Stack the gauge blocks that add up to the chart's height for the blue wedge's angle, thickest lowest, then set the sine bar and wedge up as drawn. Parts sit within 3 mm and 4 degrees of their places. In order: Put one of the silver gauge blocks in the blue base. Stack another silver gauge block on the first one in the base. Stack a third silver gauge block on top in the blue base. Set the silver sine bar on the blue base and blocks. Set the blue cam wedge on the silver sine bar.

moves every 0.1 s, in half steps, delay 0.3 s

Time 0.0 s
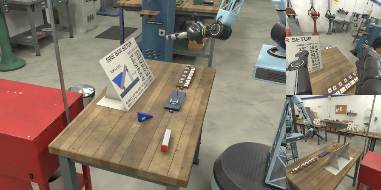C530 R551611626437525574574490566152t500408676i530590678m500590678r470590678e641490595

hold
Ri500503499r500503499
Ri500513494r500513494
Ri500520490r500520490
Ri500528482r500528482
Ri500522485r500522485
Ri500515489r500515489
Ri500508494r500508494
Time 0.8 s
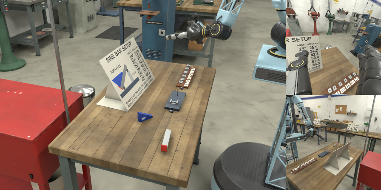C530 R551611626437525574574490566152t500408676i530609669m500590678r470609669e641490595

hold
hold
R506506509494502498500t500504500m500497500
R512516522485508497500t500507500m500493500
R520526539473514497500t500510500m500490500
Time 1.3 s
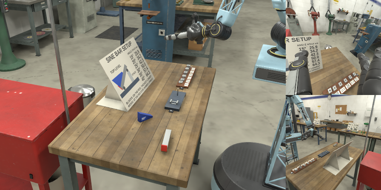C530 R551611626437525574574490566152t500407676i530624657m500590678r470624657e641490595

R523534549464518493500t500511500m500489500
R527538554456520490500t500510499m500490499
R529540555451524491500t500508499m500490499
R530542556446526491500t500507499m500490499
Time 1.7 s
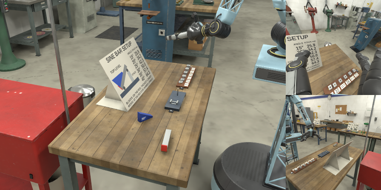C530 R554615632443536574579498562142t500416676i530625657m500581679r470625657e645488599

R529544557443528489500t500506500m500489500
R525538553447524489500t500507500m500489500
R519532541455520492500t500507500m500488500
R516530534461518494500t500508500m500488500
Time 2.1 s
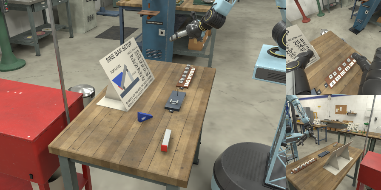C530 R561625644459565564589512545119t500426676i530625657m500568678r470625657e654485604

R512526529467514492500t500509500m500488500
R509520523476510494500t500509500m500488500
R507514514482508498500t500509500m500488500
R510512511485506497500t500509500m500488500
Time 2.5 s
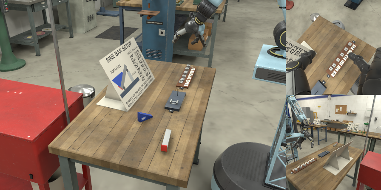C530 R565633652471584546595518526098t500433676i530625657m500554678r470625657e656485610

R507512512487506498500t500509500m500488500
R506512513487506498500t500509500m500488500
R506512513486506496500t500510500m500495500
R506512513486506496500t500511500m500495500
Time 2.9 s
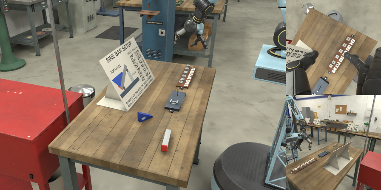C530 R567636655476590536597519518075t500443676i530625657m500541678r470625657e655486615

R506512513487506498500t500512500m500497500e500506536
R505512511487506498500t500512500e506508545
R506512509489506498500t500512500e508510550
R506510509489504498500t500502499i500499500m500496499r500499500e511510553
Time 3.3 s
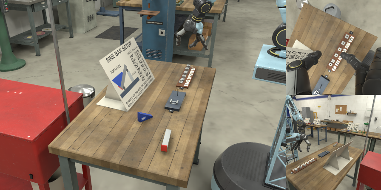C530 R568638658480594528598518511055t500453676i530625657m500532678r470625657e655487621

R504506508490504501500t500508498i500497503m500485496r500497503e514508552
R503508509490504501500t500502500i500500499m500500501r500500499e512510551
R503510509491504499500t500504500i500501499r500501499e510514550
R502508508489504498500t500502501m500508502e513514549
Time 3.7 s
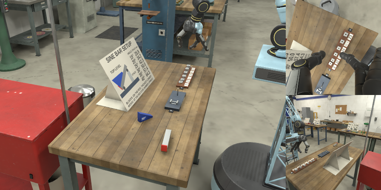C530 R569641660482596521598517506042t500463676i530624658m500528677r470624658e657489631

R504506508489504498500i500504496r500504496e514514548
R504508508491504499500i500505496r500505496e513514547
R503510509491504499500t500501500e513516547
R503508509491504499500e514516545
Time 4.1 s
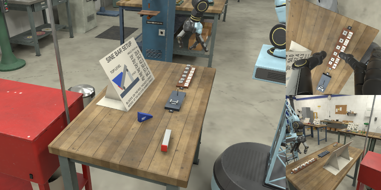C530 R569642661483597515599517502038t500467676i530621661m500529678r470621661e659491641

R504508508491504499500i500501499r500501499e514518545
R504508508491504499500e514518545
R503512509488506500500e514524552
R507522514481510497500e521542581
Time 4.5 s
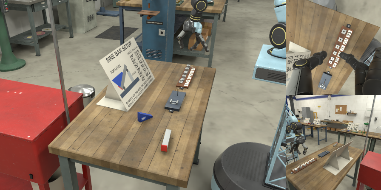C530 R570644663485598510599515498038t500468676i530625657m500530678r470625657e662495651

R510532521474512495500e530562611
R510538525470514495500e535576621
R509540523469514496500e536586617
R508546517469514496500e535592611
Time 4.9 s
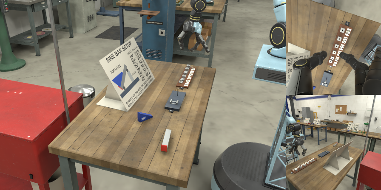C530 R572648665487599500599513490038t500468676i530625657m500530678r470625657e666503667

R508550517469514496500e530598604
R506556513469514496500e527602594
R503558509470514495500e522604584
R503554507479510496500e517590566
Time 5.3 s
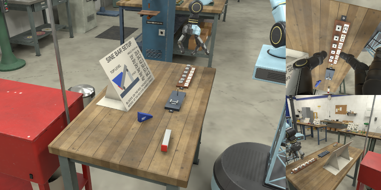C530 R574657669490597479597506478038t500468676i530625657m500530678r470625657e673522691

R501544503e513568547
R501528498497502501500e510540525
Re503514509
hold
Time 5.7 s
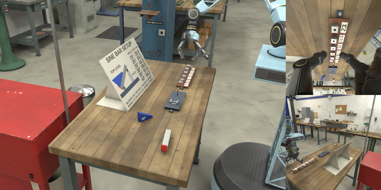C530 R574669671490592462595498470038t500468676i530625657m500530678r470625657e676541705

hold
R503514502e507522512
R507528504e515542524
R507538504502500501500t500506499i500498502m500491498r500498502e515554529
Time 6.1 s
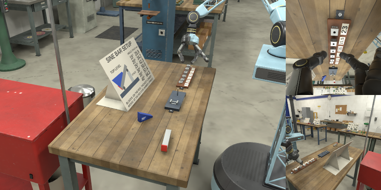C530 R575671671490592462595498469038t500468676i530625657m500530678r470625657e677543706

R502540501t500501500i500499500m500499500r500499500e510556528
R500538500t500503499m500497499e510558525
R501532503t500510497i500497502m500487496r500497502e509554523
R502524501t500501500i500503497m500500501r500503497e503538514
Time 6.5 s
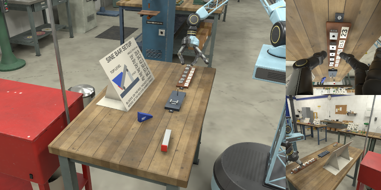C530 R576677672490592463595498469033t500470676i530624657m500526677r470624657e679554712

R499518497t500504499i500504496m500495499r500504496e498518506
R499510497t500496502i500505496m500508503r500505496e494506501
Ri500505496r500505496e496500499
Rm500505501
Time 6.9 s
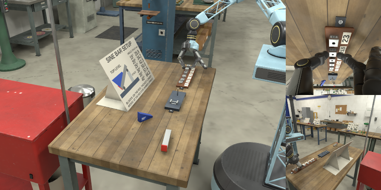C530 R576683672490592463595498469023t500474674i530618663m500521676r470618663e681562715

R500500500i500504496m500502500r500504496
Rt500502500m500498500
Rt500505500m500496500
hold
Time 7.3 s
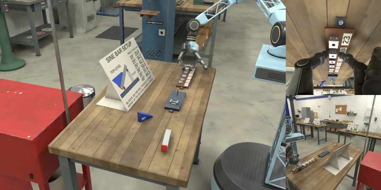C530 R575684672490592463595498469031t500472676i530622659m500526678r470622659e680562715

Rt500505500m500495500
Rt500505500m500496500
Rt500500499m500496500
Rm500495500
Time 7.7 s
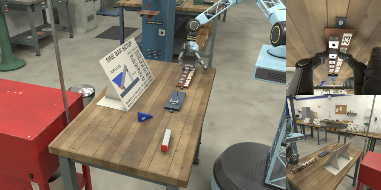C530 R575684672489592463595498469025t500475676i530620661m500523678r470620661e680562715

Rt500506498i500504497m500493498r500504497
Rt500517494i500501499m500479491r500501499
Rt500526489i500496503m500468483r500496503
R500498500t500527489i500492506m500465481r500492506
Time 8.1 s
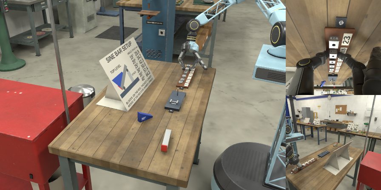C530 R576684672490592463595498469021t500475676i530620661m500520678r470620661e680562715

R500484500i500492506m500465481r500492506
R500466500i500492506m500464481r500492506
R499448494i500492505r500492505
R495438485i500492505r500492505
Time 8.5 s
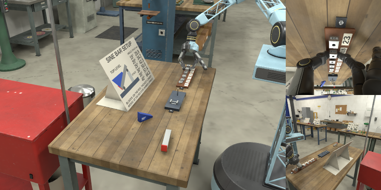C530 R575684672489592463595498469017t500478675i530616664m500519678r470616664e681561715

R488434463i500492505r500492505
R481438437i500492505r500492505
R474456416i500492505r500492505
R470474404e448474480
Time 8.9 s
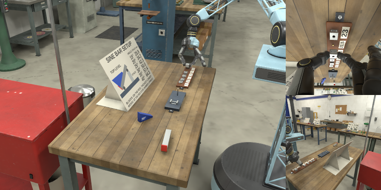C530 R575673670489592463595499469017t500479675i530607670m500519678r470607670e682553712

R468484400e441480480
R470488399498500499500e436480477
R469492398e431478474
R468494400e429480470
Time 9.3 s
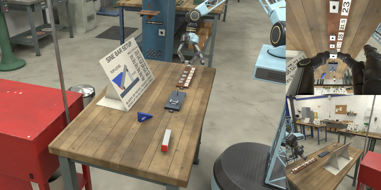C530 R569665652490592463595498469017t500479675i530599675m500519678r470599675e672546707

R469496401e427480466
R470498399e426480463
R470498399500500500500e423484461
R469500401
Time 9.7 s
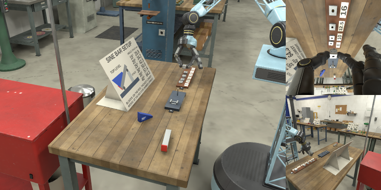C530 R562663630490592463595498469017t500479675i530598675m500519678r470598675e656541700

R471502406
R473504413
R477506422
R478508431
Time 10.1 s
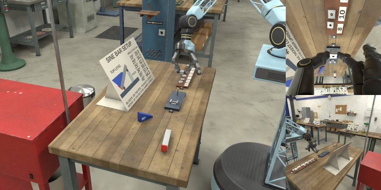C530 R556663608490592463595498469017t500479675i530598675m500519678r470598675e639537691

R484510441
R487512451
R491516466
R494520480
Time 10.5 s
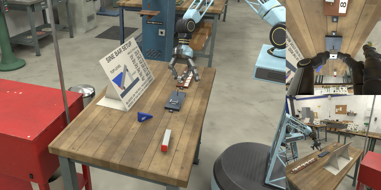C530 R551665592490592463595498469017t500479675i530598675m500519678r470598675e627536682

R497514491500498500500
hold
hold
hold
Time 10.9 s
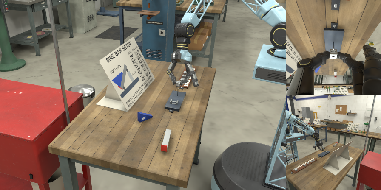C530 R549669586490592463595498469017t500479675i530598675m500519678r470598675e621537678

R503504499499502502500
R501512498497502501500
R501514498
R500516500
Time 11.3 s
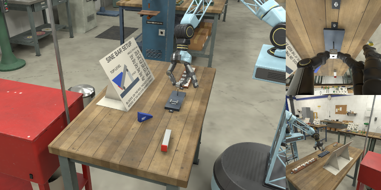C530 R549669585490592463595498470017t500479675i530598675m500519678r470598675e621537678

R500520500
R500526500
R501536498
R499542497
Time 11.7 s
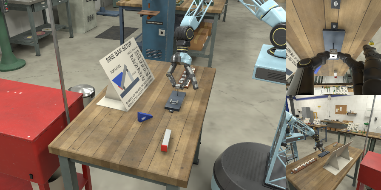C530 R549672585490592462595498469017t500479675i530598675m500519677r470598675e620539678

R501536503
R502530504
R501522506
R501514506
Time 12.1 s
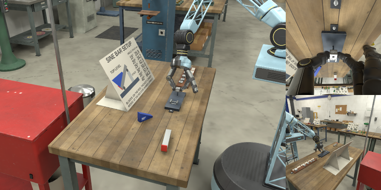C530 R549678585490592461595497469017t500479675i530598675m500519677r470598675e616543677

hold
hold
hold
R501504503
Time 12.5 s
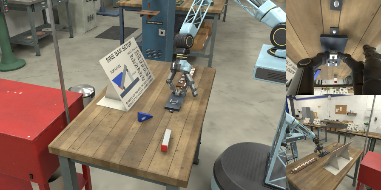C530 R549682585490592462595498469017t500479675i530598675m500519677r470598675e614544677

R501506503
R501506503
R501506503
hold
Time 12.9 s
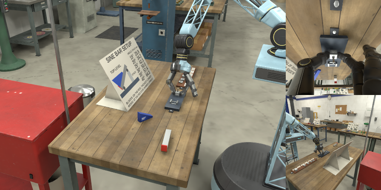C530 R549683585490592462595498469017t500479675i530598675m500519677r470598675e614544676

hold
Rt500513495m500481492
R501504503t500499500m500499500
Rm500500501
R501502503t500499500m500500499
Rt500499500m500499499
R500498500t500498500m500500499
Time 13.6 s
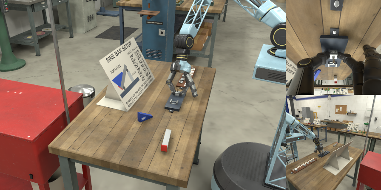C530 R549683585490592462595498469019t500478675i530598675m500521678r470598675e614544676

R501482503t500494500i500502499m500503499r500502499
R502464511t500490501i500514492m500508500r500514492
R510454533t500492500i500519488m500508500r500519488
R517456554t500495500i500517488m500505500r500517488
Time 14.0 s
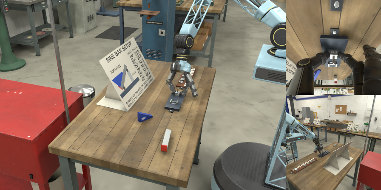C530 R549682585490592462595498469022t500476675i530598675m500522678r470598675e615543677

R523466578i500511491m500502500r500511491
R526474591i500509492r500509492
R528482600i500510491r500510491
R531488602
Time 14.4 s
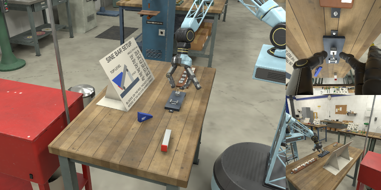C530 R552673593490592462595498469038t500468676i530615665m500530678r470615665e627540685

R531490602i500509492r500509492
R530492601i500505496r500505496
R530496601500502500500i500505496r500505496
R530498601
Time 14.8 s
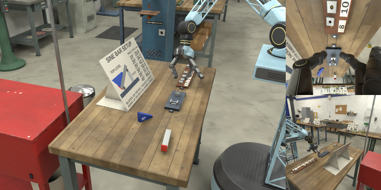C530 R558670615490592462595498469038t500468676i530619662m500530678r470619662e646542697

R529500598i500501499
R528502592i500501499
R525506586
R524508576i500502498
